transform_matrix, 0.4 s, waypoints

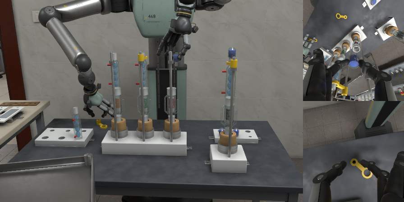R 274 -324 53, -42 4 -91, 11 99 0, 34, tips 0 -27 145, 23 102 129, 0 25 147, -23 102 129. L 489 68 382, 18 -18 -97, 72 69 0, 20, tips 0 20 144, 23 -83 143, 0 -17 146, -23 -78 145. Base. Camera 1784 99 611, -95 -10 -31, -9 100 -3
right matrix: -0.901 0.107 -0.420 0.274 0.099 0.994 0.042 -0.324 0.422 -0.003 -0.907 0.053; gripper: 0.034; thumb: 0.000 -0.027 0.145; index: 0.023 0.102 0.129; middle: 0.000 0.025 0.147; ring: -0.023 0.102 0.129
left matrix: -0.672 0.719 0.179 0.489 0.695 0.695 -0.185 0.068 -0.257 0.000 -0.966 0.382; gripper: 0.020; thumb: 0.000 0.020 0.144; index: 0.023 -0.083 0.143; middle: 0.000 -0.017 0.146; ring: -0.023 -0.078 0.145
base: 0.000 0.000 0.000

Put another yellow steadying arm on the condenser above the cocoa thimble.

right matrix: -0.901 0.108 -0.419 0.274 0.099 0.994 0.042 -0.325 0.421 -0.004 -0.907 0.053; index: 0.023 0.103 0.129
left matrix: -0.670 0.720 0.179 0.513 0.695 0.694 -0.188 -0.021 -0.260 -0.001 -0.966 0.453; gripper: 0.005; thumb: 0.000 0.011 0.141; index: 0.023 -0.088 0.140; middle: 0.000 -0.003 0.141
